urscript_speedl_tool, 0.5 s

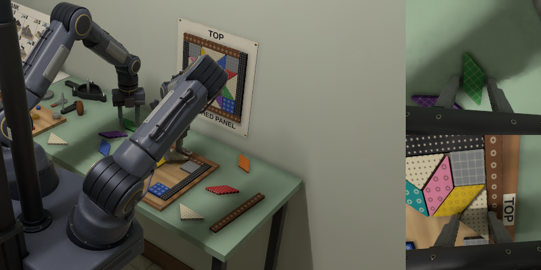R -47 956 1385, 0 100 0, 61 0 79, 47. L -215 966 1593, 0 100 0, 97 0 23, 47. Camera 991, 3 54 84, 100 -5 0

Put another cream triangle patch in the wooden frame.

speedl(in_tool([0.006, 0.000, 0.011, 0.00, 0.00, 0.00]), a=5) # right
rq_move(123) # right
speedl(in_tool([-0.001, -0.001, 0.012, 0.00, 0.00, 0.00]), a=5) # left
rq_move(186) # left
